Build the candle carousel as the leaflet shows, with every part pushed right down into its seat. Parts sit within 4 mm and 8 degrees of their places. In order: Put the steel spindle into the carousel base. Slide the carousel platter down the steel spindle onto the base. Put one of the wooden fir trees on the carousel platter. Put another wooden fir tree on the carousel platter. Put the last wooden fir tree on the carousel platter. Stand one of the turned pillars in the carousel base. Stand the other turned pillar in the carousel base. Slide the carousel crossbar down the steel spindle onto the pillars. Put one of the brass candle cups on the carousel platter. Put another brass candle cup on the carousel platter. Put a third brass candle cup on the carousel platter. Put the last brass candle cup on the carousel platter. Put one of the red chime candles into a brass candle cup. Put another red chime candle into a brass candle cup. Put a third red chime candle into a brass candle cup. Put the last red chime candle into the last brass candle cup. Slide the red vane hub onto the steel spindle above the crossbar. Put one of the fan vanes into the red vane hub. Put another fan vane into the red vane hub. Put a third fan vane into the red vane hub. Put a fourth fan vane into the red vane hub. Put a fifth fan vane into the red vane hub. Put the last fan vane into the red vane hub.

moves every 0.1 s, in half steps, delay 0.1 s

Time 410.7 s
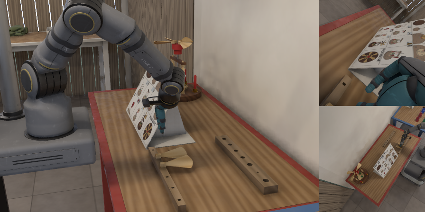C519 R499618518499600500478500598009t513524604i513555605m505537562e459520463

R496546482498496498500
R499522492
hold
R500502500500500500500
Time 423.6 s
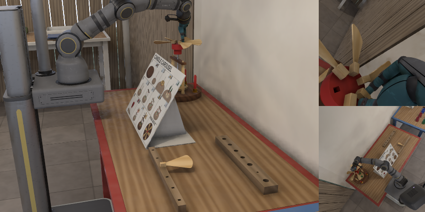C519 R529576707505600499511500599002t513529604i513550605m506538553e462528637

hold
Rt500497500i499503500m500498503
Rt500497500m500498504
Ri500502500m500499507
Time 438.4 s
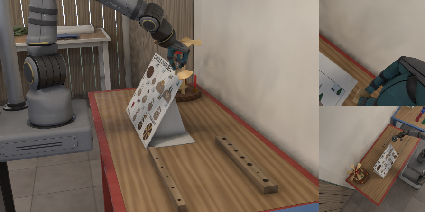C519 R512571553490596528594500533000t514531603i514549604m505538553e421497521

B500561500
B500565500
B500569500
B500572499
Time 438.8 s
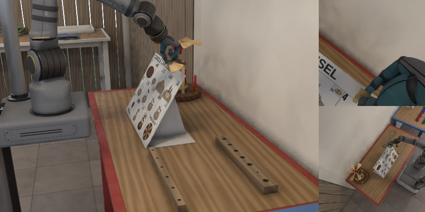C519 R506571580491596528594500533000t514531603i514549604m505538553e415497548

B500574499
B500574500
B499574500
B499574499
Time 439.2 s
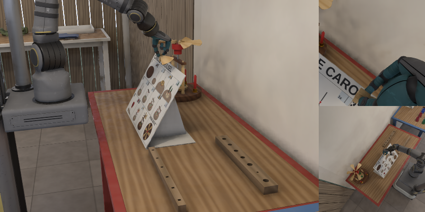C519 R498571610491596528595500533000t514531603i514549604m505538553e407497578

B500572499
B500569500
B500566500
B500563500
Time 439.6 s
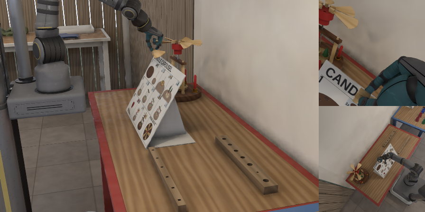C519 R491571638491596528595500532000t514531603i514549604m505538553e400497606

B500558500
B500552499
B500545499
B500539500
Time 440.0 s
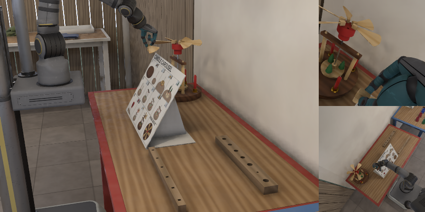C519 R486571660491596528595500532000t514531603i514549604m505538553e395497628

B500532500
B500524500
B500516500
B500508500
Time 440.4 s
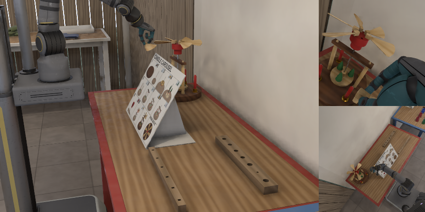C519 R484571670491596528595500532000t514531603i514549604m505538553e392497638

hold
hold
hold
hold
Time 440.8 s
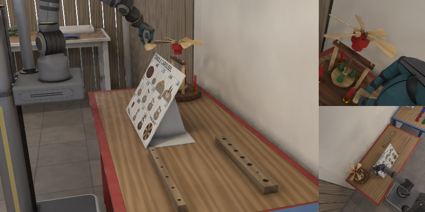C519 R484571670491596528595500532000t514531603i514549604m505538553e392497639

R505496503500504500500
R511492508500510500500
R519486518500520500500
R528482524498530502500
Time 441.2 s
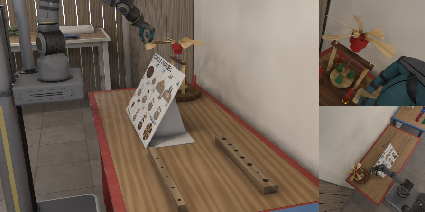C519 R485569672492596528596500527000t514531603i514549604m505538553e392497639

R533480534498536502500
R538478539498540502500
R543478544498542500500
R547480546498544500500
